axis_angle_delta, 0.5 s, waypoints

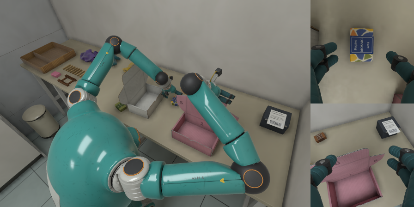R 524 -186 348, 76 1 -64, 1 -100 0, 86, tips 0 -52 146, 12 51 147, -12 51 147. L 564 147 72, 43 7 -90, 44 -89 14, 81, tips 0 49 146, 12 -49 147, -12 -49 147. Base. Camera 19 -471 855, 38 59 -71, 78 -61 -10

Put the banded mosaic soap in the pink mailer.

right position: 0.0 0.0 0.0; gripper: 8.6; thumb: 0.0 0.0 0.0; index: 0.0 0.0 0.0; middle: 0.0 0.0 0.0
left position: 1.8 0.4 -4.2; rotation: 0.35 0.56 0.75 0.7; gripper: 4.6; thumb: 0.0 -1.4 0.0; index: 0.0 1.8 0.0; middle: 0.0 1.8 0.0
base: 0.0 0.0 0.0
